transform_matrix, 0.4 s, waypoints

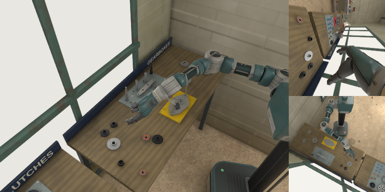R 753 94 246, 73 -14 -67, 24 97 6, 96, tips 15 -12 123, 23 106 124, 6 106 125, -10 40 66, -21 39 60. Base. Camera 592 754 1091, 11 -67 -73, -99 -17 0
matrix: -0.636 0.243 0.733 0.753 0.206 0.968 -0.143 0.094 -0.744 0.060 -0.665 0.246; gripper: 0.096; thumb: 0.015 -0.012 0.123; index: 0.023 0.106 0.124; middle: 0.006 0.106 0.125; ring: -0.010 0.040 0.066; little: -0.021 0.039 0.060
base: 0.000 0.000 0.000

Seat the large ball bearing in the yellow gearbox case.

matrix: -0.762 0.585 0.277 0.721 0.578 0.808 -0.114 0.073 -0.290 0.074 -0.954 0.201; middle: 0.005 0.106 0.125; ring: -0.010 0.040 0.067; little: -0.021 0.039 0.061
